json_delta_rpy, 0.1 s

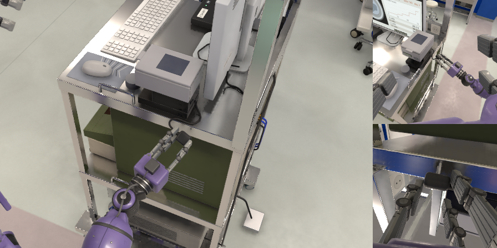R 665 -192 35, 94 31 17, -33 93 14, 40. L 377 85 450, 73 -50 -46, -41 -87 28, 128. Camera 179 -829 1079, 40 50 -77, 83 -56 6

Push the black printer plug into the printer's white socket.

{"right": {"position": {"x": -1.4, "y": -3.1, "z": 7.7}, "rotation": {"roll": -6.0, "pitch": -1.5, "yaw": -0.6}, "grip": 0.24}}
